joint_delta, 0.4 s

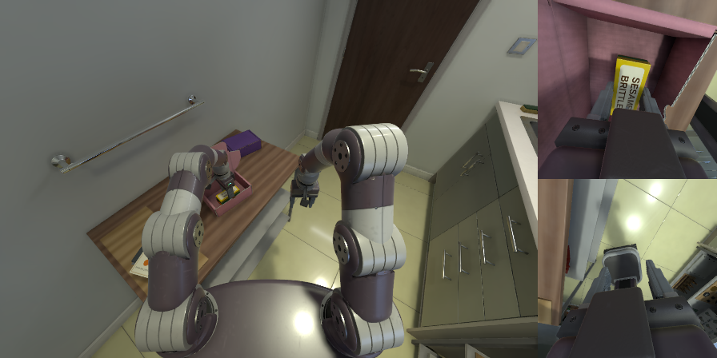R joints -9 36 -10 118 0 36 9, 440 -129 140, 1 0 -100, -1 -100 0, 64. L joints 2 52 18 63 0 48 -49, 570 203 44, 0 0 -100, -74 -68 1, 47. Torso joints 682. Base. Head 0 48. Camera 22 0 756, 67 0 -75, 0 -100 0

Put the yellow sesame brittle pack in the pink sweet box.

L500500500500500501500517 B500500500
